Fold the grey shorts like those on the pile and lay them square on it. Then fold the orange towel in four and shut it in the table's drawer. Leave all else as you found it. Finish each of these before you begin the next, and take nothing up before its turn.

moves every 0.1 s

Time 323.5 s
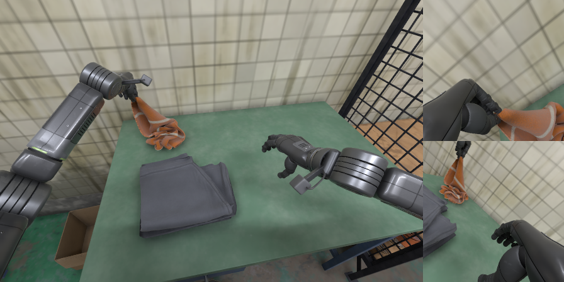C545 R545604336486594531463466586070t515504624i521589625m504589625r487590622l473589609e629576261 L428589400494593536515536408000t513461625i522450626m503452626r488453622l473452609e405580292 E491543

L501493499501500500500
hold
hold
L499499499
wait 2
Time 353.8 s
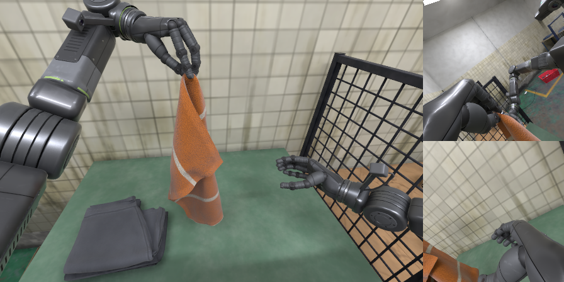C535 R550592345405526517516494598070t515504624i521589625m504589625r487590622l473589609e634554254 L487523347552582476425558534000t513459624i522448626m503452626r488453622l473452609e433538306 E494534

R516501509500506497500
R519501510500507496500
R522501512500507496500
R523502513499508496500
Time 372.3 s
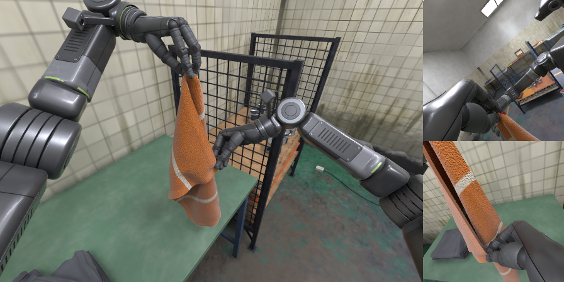C535 R502579342448560439430511570000t515543626i521553626m505550626r487547622l472549609e599574303 L487523346552582476425558534000t513459624i522448626m503452626r488453622l473452609e433538306 E494534

hold
hold
hold
hold
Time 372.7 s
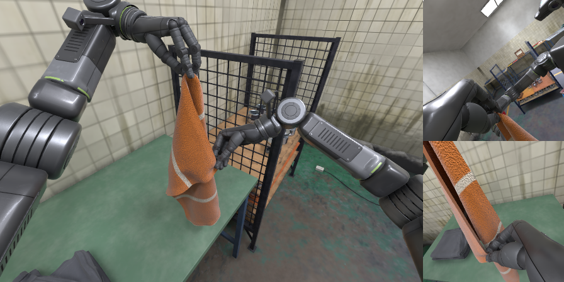C535 R502579342448560439430511570000t515543626i521553626m505550626r487547622l472549609e599574303 L487523346552582476425557534000t513459624i522448626m503452626r488453622l473452609e433538306 E494534

hold
hold
hold
hold
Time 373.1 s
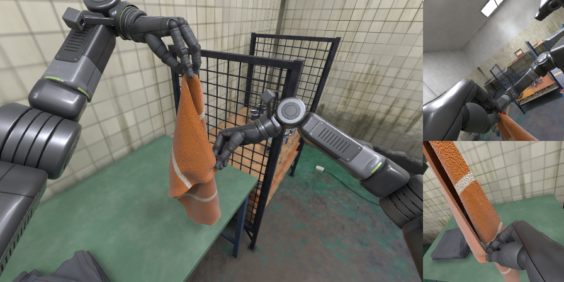C535 R502579342448560439430511570000t515543626i521553626m505550626r487547622l472549609e599574303 L487523346552582476425558534000t513459624i522448626m503452626r488453622l473452609e433538306 E494534

hold
hold
hold
hold
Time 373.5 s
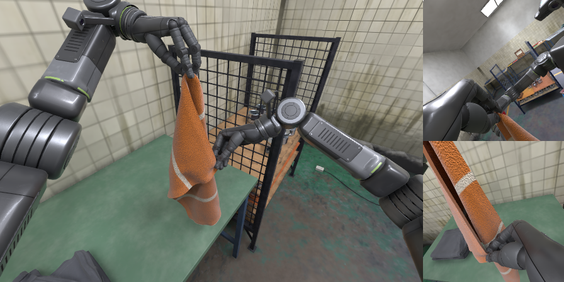C535 R502579342448560439430511570000t515543626i521553626m505550626r487547622l472549609e599574303 L487523346552582476425557534000t513459624i522448626m503452626r488453622l473452609e433538306 E494534

hold
hold
hold
hold
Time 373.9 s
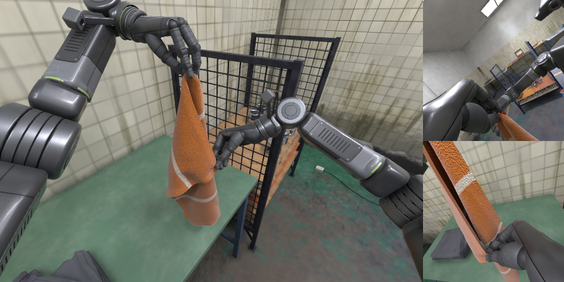C535 R502579342448560439430511570000t515543626i521553626m505550626r487547622l472549609e599574303 L487523346552582476425558534000t513459624i522448626m503452626r488453622l473452609e433538306 E494534

hold
hold
E504502
E522512
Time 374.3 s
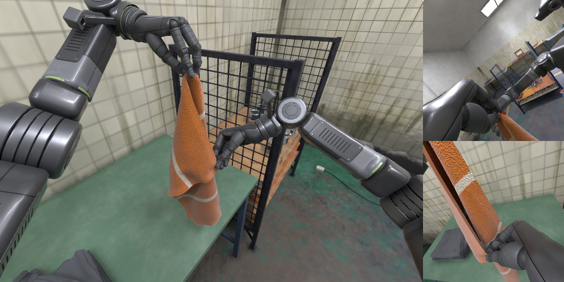C535 R503579342448560440430511571000t515543626i521553626m505550626r487547622l472549609e600574303 L488523346552582476426558534000t513459624i522448626m503452626r488453622l473452609e434538307 E495535

E551528
E579544
E592551
E582545
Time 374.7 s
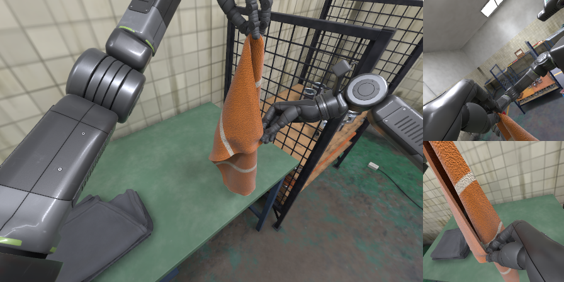C545 R537576337432560458455511588000t515543626i521553626m505550626r487547622l472549609e617571271 L524519346543582461439557555000t513459624i522448626m503452626r488453622l473452609e460535324 E512544

E554530
hold
hold
hold
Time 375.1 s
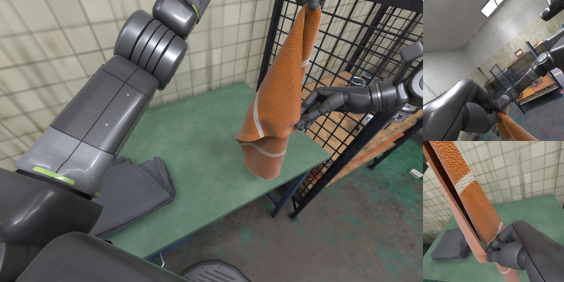C549 R551574332427560468467511594000t515543626i521553626m505550626r487547622l472549609e622569256 L540518342537582456447557563000t513459624i522448626m503452626r488453622l473452609e473533330 E520549

hold
hold
hold
hold
hold
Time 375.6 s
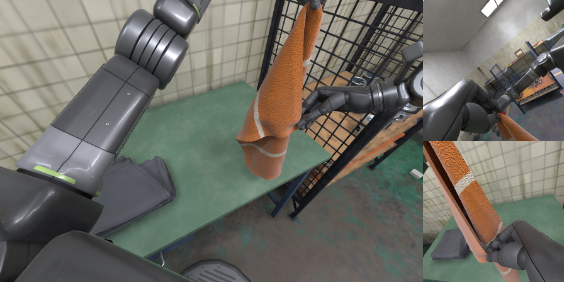C549 R551574332427560468467511594000t515543626i521553626m505550626r487547622l472549609e622569255 L540518342537582456447558563000t513459624i522448626m503452626r488453622l473452609e473533330 E520549

hold
R496495499501501498500 L494499500500498500500
R494491499502503496500 L490499503500495501500
R490485499502506494500 L484499506500491501500e474510509
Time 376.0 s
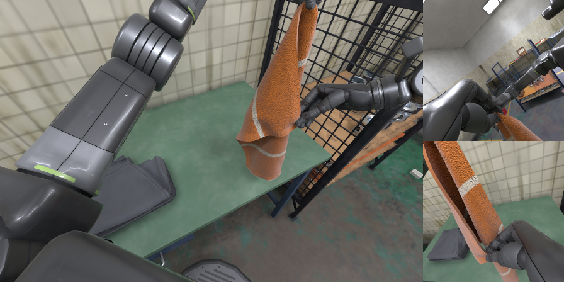C549 R550572332428563471470510595000t515543626i521553626m505550626r487547622l472549609e622568256 L538518343538582458444557560000t513459624i522448626m503452626r488453622l473452609e471535331 E520549

R487482499503507493500 L480499507500488502500e467511510
R486480499504508491500 L477500507501487502500
R486480499504508491500 L477500508501487502500
R487480499503508491500 L478499508500487502500
